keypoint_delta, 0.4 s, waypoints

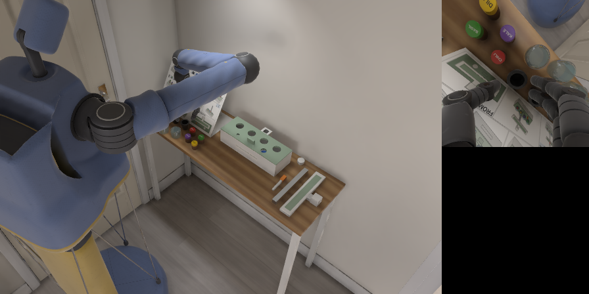R -186 1357 1533, 0 100 1, -100 0 4, 58, tips 0 -41 177, 15 39 178, -15 39 178. Base. Camera 1441, 0 72 69, 100 0 0

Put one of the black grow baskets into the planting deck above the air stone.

R497528497490500499512501498t500506500i500494500m500494500 B500500500
